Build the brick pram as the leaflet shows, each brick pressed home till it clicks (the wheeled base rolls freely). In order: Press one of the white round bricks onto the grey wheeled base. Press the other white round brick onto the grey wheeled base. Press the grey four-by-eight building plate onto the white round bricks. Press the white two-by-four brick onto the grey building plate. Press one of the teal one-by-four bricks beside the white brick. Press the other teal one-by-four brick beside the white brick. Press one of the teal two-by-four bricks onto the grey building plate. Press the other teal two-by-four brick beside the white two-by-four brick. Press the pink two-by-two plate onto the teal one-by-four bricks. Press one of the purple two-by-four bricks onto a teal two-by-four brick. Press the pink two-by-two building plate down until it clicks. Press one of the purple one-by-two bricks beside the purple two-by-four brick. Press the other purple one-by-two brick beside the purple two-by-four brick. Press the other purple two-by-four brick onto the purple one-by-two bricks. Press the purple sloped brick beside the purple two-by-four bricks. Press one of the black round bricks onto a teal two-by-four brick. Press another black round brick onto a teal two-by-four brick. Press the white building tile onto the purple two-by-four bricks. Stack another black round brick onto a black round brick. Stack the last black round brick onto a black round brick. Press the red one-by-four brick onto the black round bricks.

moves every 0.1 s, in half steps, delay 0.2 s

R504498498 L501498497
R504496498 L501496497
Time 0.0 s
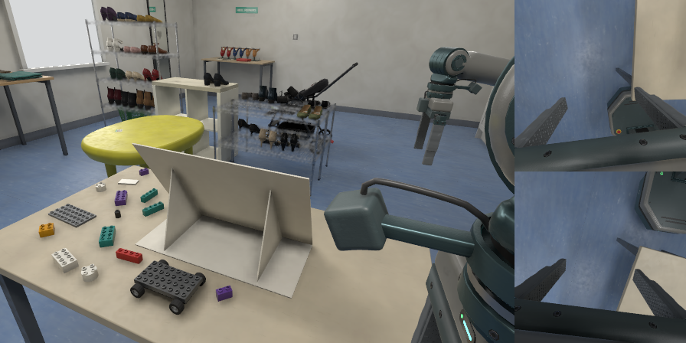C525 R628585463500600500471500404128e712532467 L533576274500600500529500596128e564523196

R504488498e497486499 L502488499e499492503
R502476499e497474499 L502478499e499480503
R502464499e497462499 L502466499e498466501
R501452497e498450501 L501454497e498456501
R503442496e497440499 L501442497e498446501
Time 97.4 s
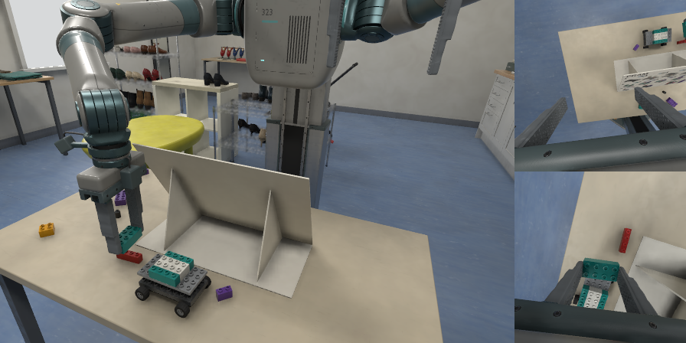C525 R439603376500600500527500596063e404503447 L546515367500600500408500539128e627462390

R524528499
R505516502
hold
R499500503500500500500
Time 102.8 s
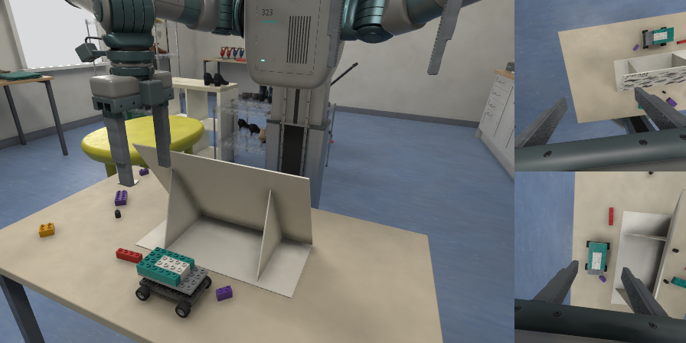C525 R452565375500600500543500590082e405481445 L546515367500600500408500539128e627462390

R592470610500506500500e504464504
R596484615502506499500e511468499
R599496616502506499500
R599502616502506499500
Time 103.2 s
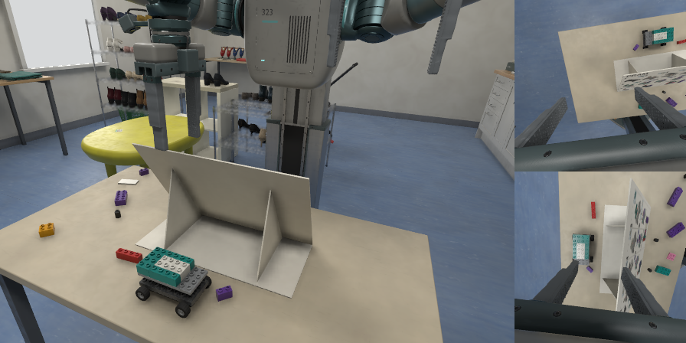C525 R466553391500600499547501588082e404472448 L546515367500600500408500539128e627462390

R596516615502506499500
R595532611502506499500
R589556605502506499500e545520461
R581576598502506499500
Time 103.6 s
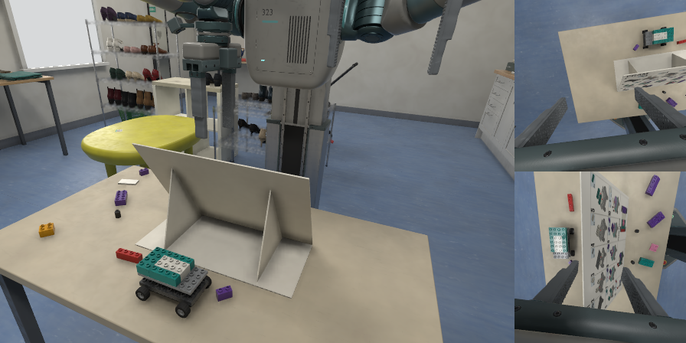C525 R482554409499600499550501586082e407468447 L546515367500600500408500539128e627462390

R574594588502506499500
R568606580502506499500
R562614574501506497500
R558618569501506497500
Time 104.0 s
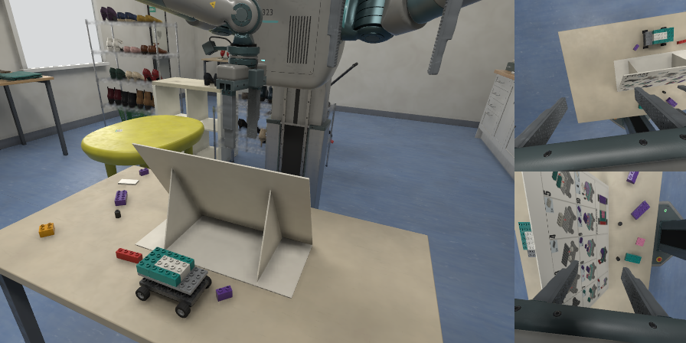C525 R495566424499600500553501585082e415472440 L546515367500600500408500539128e627462390

R554620567
R553622565499504498500
R552624563500506500500e562610473
R552624563500506500500
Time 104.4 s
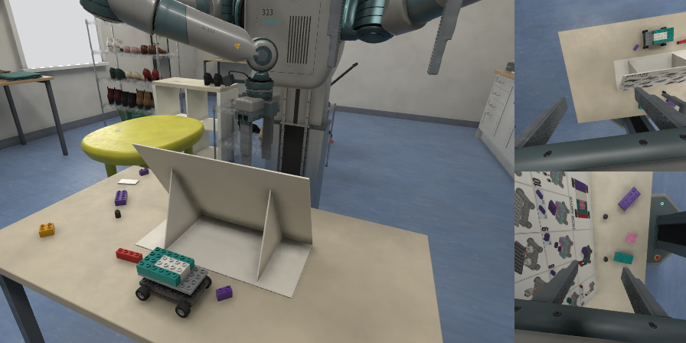C525 R504585434500600500556500583082e423487433 L546515367500600500408500539128e627462390

R552624563500506500500
R550622562
R541616551499504498500
R530604536
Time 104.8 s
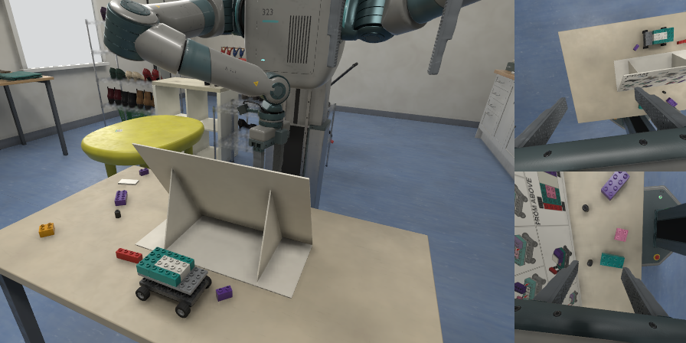C525 R511603443499600500558500581082e434505429 L546515367500600500408500539128e627462390

R515572521
R505540511
hold
hold
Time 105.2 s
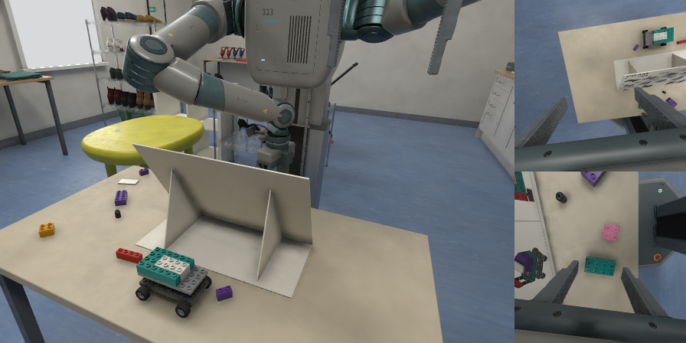C525 R517621450500600500560500580082e440522431 L546515367500600500408500539128e627462390

hold
hold
R500524500500502500500
R499548498e504526507
R499552498
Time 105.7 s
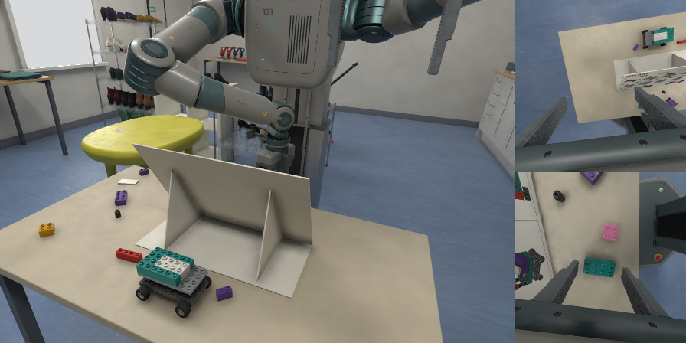C525 R517622450500600500560500580082e441523431 L546515367500600500408500539128e627462390

R497534499
R499514503
hold
hold
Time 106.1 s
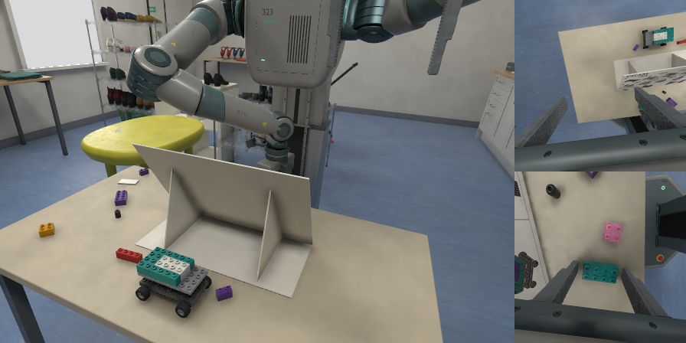C525 R517629449500600501560500580082e441527432 L546515367500600500408500539128e627462390

hold
R499498503498500501464
hold
hold
hold
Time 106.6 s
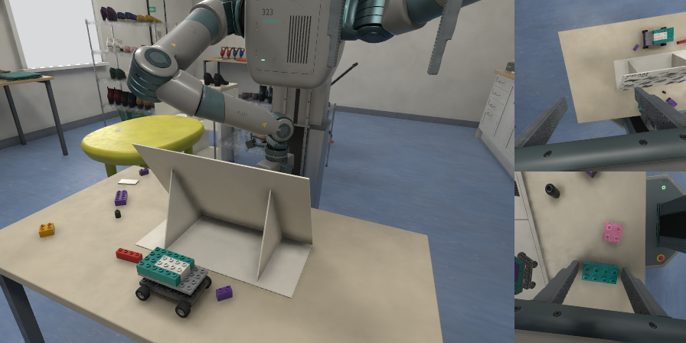C525 R517629449500600500560500580068e442528432 L546515367500600500408500539128e627462390

hold
hold
R500452500
R500406500
R500364500
